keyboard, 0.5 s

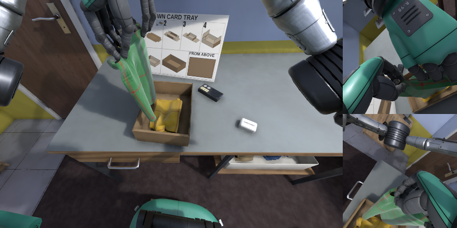R -109 124 267, -1 100 0, -99 -1 11, 0, tips 16 43 123, 21 56 125, 4 55 124, -13 50 122, -28 53 109. L -87 119 375, 0 100 1, -99 0 13, 0, tips 17 -42 122, 21 -57 125, 4 -55 124, -13 -52 121, -28 -53 109. Base. Head 8 40. Camera 1222, -2 78 62, 100 3 0

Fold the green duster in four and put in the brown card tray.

R> a12 f33 w9 e1 L> a1 f33 w7
